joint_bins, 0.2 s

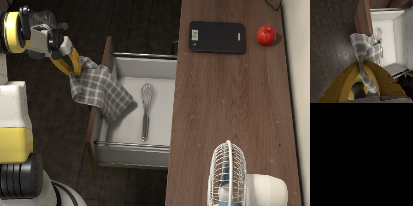R joints -6 41 139 -16 91 6, 599 -15 834, 1 -28 -96, 0 -96 28, 5. Torso joints 64. Camera -585 -442 2185, 62 7 -78, 9 -100 -2

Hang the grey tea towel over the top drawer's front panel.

116 145 141 111 135 138 5 128
